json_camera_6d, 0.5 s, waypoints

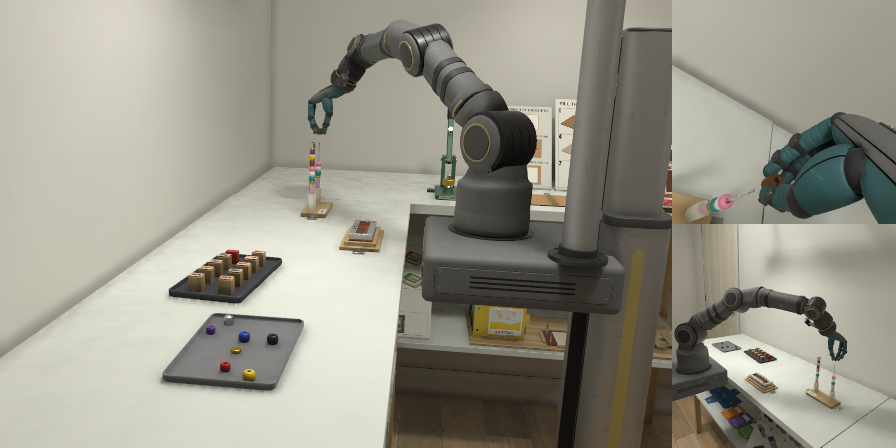R -38 -232 1750, -3 97 23, -85 -14 50, 5, tips 13 30 105, 21 48 106, 5 47 105. Base. Camera 1174, 3 -97 -23
{"arm": {"position": [-0.038, -0.232, 1.750], "rotation": [-0.519, 0.182, -0.835, -0.854, -0.143, 0.500], "gripper": 0.005, "thumb": [0.013, 0.030, 0.105], "index": [0.021, 0.048, 0.106], "middle": [0.005, 0.047, 0.105]}, "base": [0.000, 0.000, 0.000]}

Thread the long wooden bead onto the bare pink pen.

{"arm": {"position": [-0.038, -0.198, 1.757], "rotation": [-0.519, 0.183, -0.835, -0.854, -0.143, 0.500], "gripper": 0.000, "thumb": [0.013, 0.035, 0.104], "index": [0.020, 0.044, 0.105], "middle": [0.005, 0.047, 0.105]}, "base": [0.000, 0.000, 0.000]}
